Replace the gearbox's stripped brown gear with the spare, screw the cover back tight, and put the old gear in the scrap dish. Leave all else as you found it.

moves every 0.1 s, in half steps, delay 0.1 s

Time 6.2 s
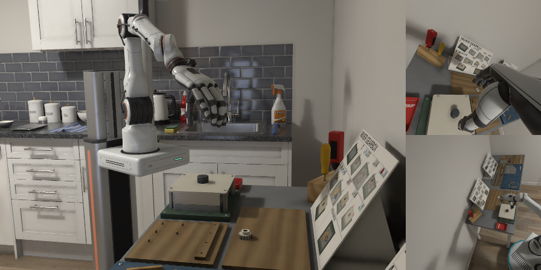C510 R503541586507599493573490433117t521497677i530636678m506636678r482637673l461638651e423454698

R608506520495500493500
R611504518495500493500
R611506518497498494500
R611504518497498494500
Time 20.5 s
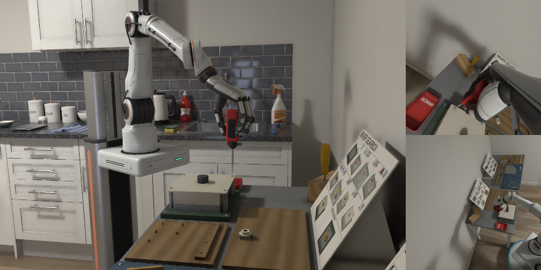C510 R523552597499600500598501479035t522538676i530595678m506594678r483588673l461591655e434455679

R498514500
R498514502
R496520502
hold
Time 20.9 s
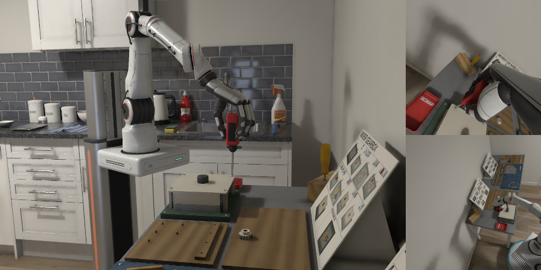C510 R523555597499600499598501479035t522538676i530595678m506594678r483588673l461591655e435455679

R496520502500498500500t504538487i499477493m500487496
R498520502
hold
hold
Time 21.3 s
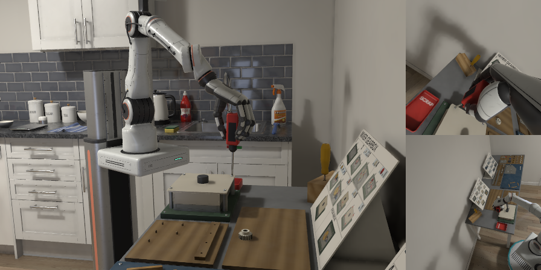C510 R523555596499600499598500479035t522539676i530595678m506595678r483588673l461591655e435455679

hold
hold
R498520504
hold
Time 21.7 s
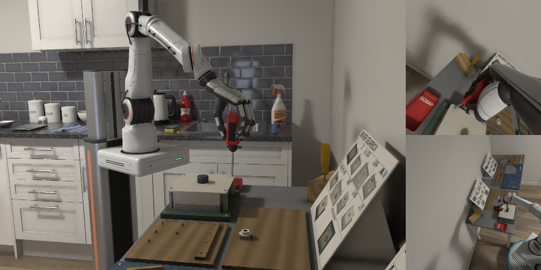C510 R524555596499600499598500479035t522539676i530595678m506595678r483588673l461591655e435455679

R496520502
R496520502
hold
hold
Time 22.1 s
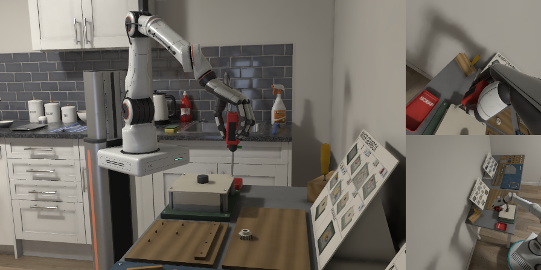C510 R523554596499600499598500479035t522539676i530595678m506595678r483588673l461591655e435455679

R498520502
hold
hold
R496520504
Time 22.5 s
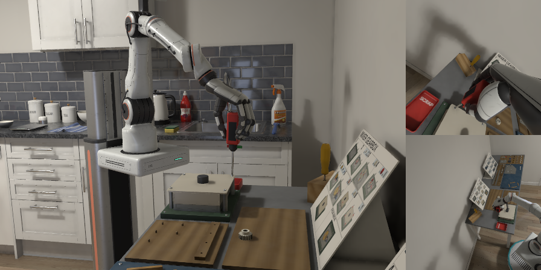C510 R524554596499600499598500479035t522539676i530595678m506595678r483588673l461591655e435455679

hold
hold
R498520502
hold
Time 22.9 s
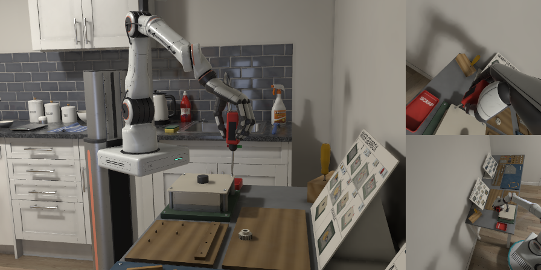C510 R523554597499600499598500479035t522539676i530595678m506595678r483588673l461591655e434455679

hold
R496520502
hold
hold
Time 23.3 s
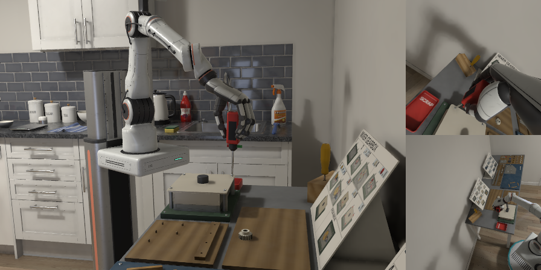C510 R524554597499600499598500479035t522539676i530595678m506595678r483588673l461591655e434455679

hold
hold
hold
hold
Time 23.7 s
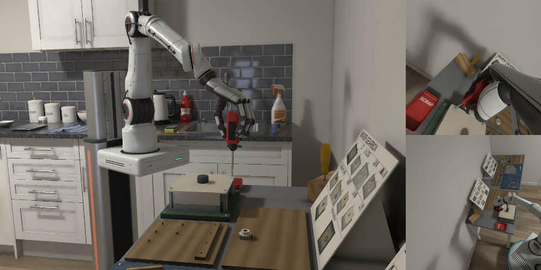C510 R523554597499600499598500479035t522539676i530595678m506595678r483588673l461591655e434455679

R498498502
R492476503
R463468508500500498500
R430470516
